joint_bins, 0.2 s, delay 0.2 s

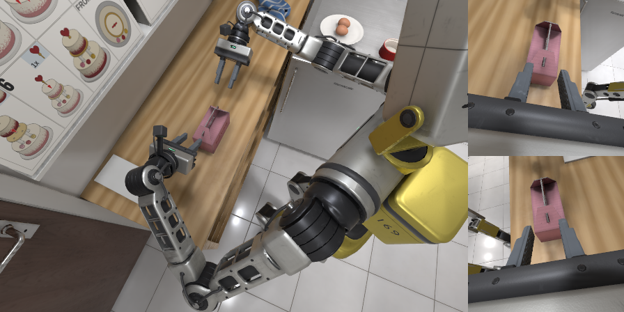R joints 66 8 -42 54 -82 95 -74, 512 31 161, -33 75 -57, 92 40 0, 37. L joints 11 51 7 114 -82 81 -41, 419 242 162, 33 -75 -58, -92 -40 0, 37. Torso joints 428. Base. Camera 120 349 752, 28 -26 -93, -68 -73 0

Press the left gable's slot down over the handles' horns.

129 129 128 128 129 129 128 169 128 129 129 128 130 129 128 171 128 128 128 128
